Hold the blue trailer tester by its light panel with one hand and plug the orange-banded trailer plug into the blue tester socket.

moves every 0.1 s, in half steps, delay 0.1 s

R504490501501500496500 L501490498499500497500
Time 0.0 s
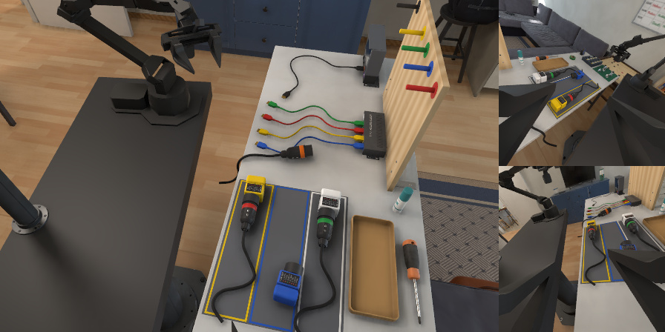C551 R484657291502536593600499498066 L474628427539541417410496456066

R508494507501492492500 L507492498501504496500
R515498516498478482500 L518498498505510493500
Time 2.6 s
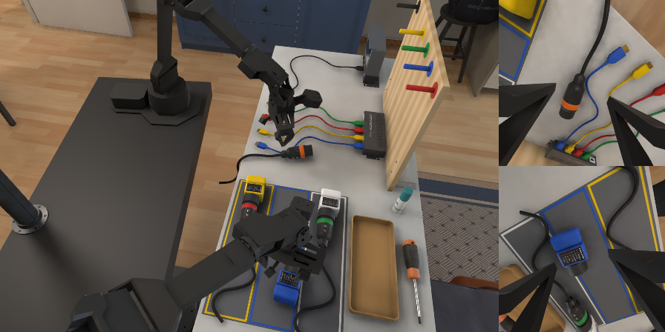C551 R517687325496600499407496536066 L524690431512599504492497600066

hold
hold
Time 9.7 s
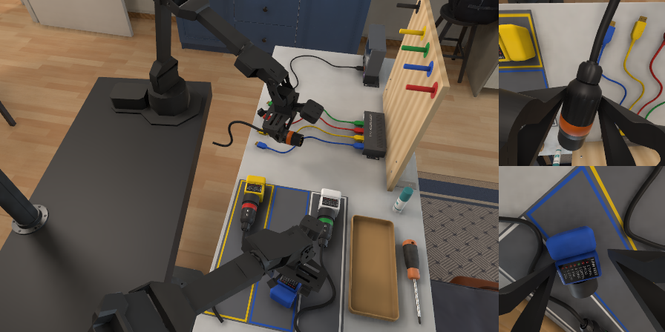C551 R520702323494600500415495552066 L524683423514599503551490586037

R501512513
R500502511
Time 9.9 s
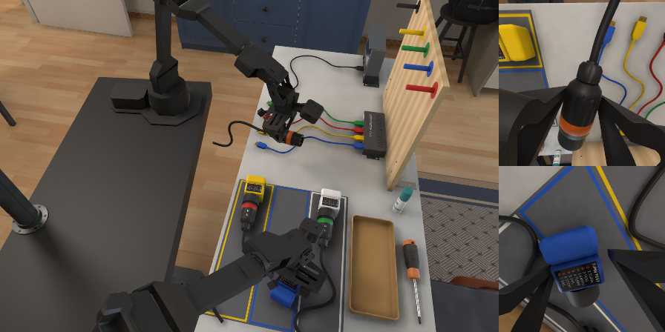C551 R520705324494600500415495552066 L524683423514599503551490586037

hold
hold
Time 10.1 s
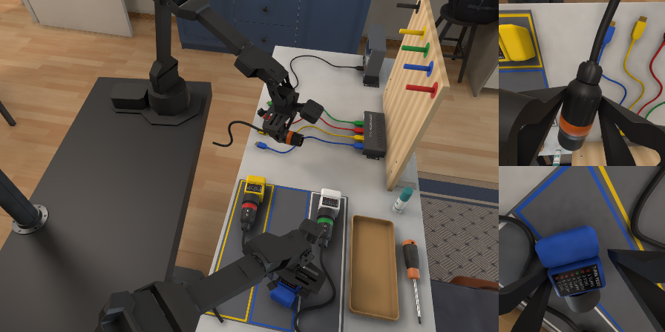C551 R520706324494600500415495552066 L524683423514599503551490586037

R501488509503498499460
R501488509503498499460
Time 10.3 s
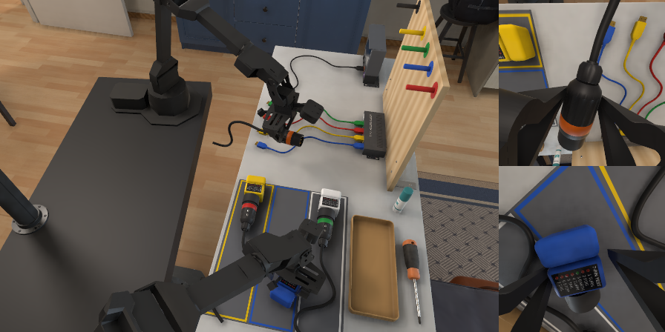C551 R520706324494600500415495552066 L524683423514599503551490586037

R501488509503498499460
R501488509503498497490
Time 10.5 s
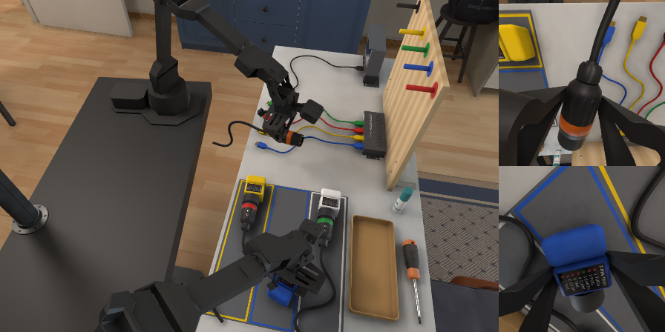C551 R520706324494600500415495552053 L524683423514599503551490586037

R501488509503498497490
R501488509503498497490
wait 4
R508450514505498493500 L509468488495502492500
R513412518506498490500 L512454481492504488500
R509376521506498485500 L508442473492512488500
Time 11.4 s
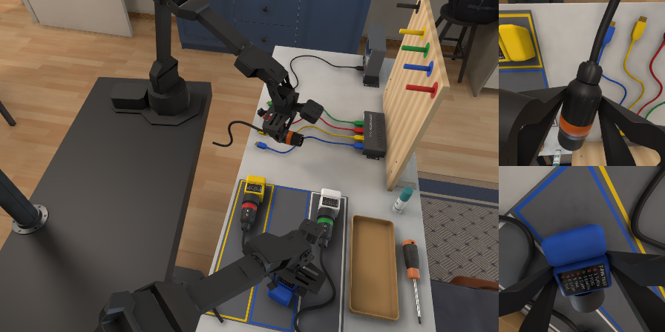C551 R520706324493600500415495552053 L524683423514599503551490586037

R508346524505496476500 L501436464492524488500
R497340531498492461500 L485442462495536492500
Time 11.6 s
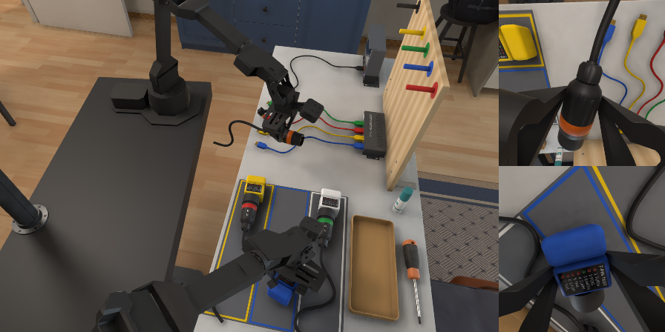C551 R520701324494600499414496552053 L524681422515599502553491584037

R485352533491486445500 L469454464497546497500
R474372539483482433500 L459460467498550499500
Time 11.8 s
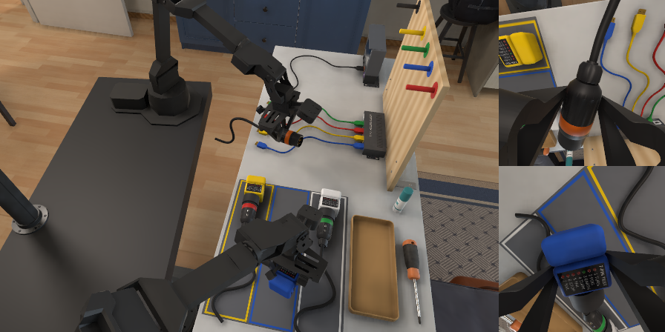C551 R520692325503600496414504551053 L522679420515599500561490578037

R468390544481478426500 L450466468499552502500
R466402545481476422500 L446468469501552503500
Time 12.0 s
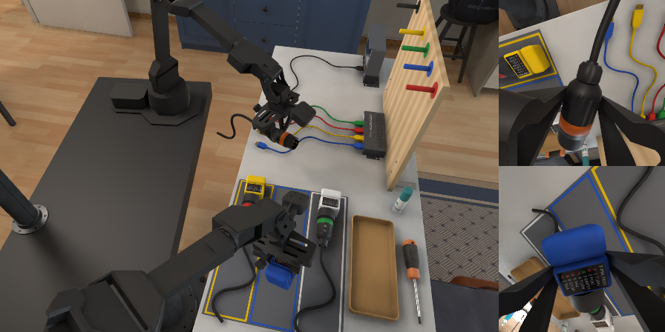C551 R517685327520598490414522546053 L519677418514599498572491569037

R465408542479476421500 L445470466501552503500
R462412543479476421500 L445472464501550503500
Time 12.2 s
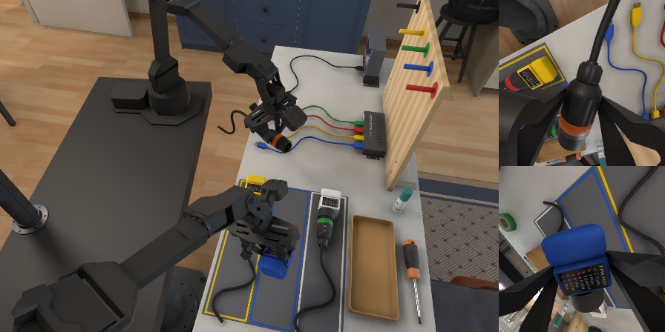C551 R514681330539591485418541539053 L515677416511599498581492557037

R459420546477476420500 L445474464499550502500
R454436553476476422500 L446476462499548502500
